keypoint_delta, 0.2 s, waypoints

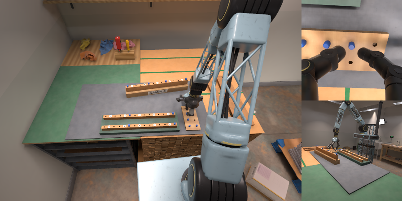R 263 867 568, 0 100 0, -4 0 100, 20, tips 0 -23 176, 30 125 157, 0 20 178, -30 124 157. Camera 939, 0 80 60, 100 0 0

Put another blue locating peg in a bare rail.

R500516500500500496500500505t500499501i500500500m500500500r500500500
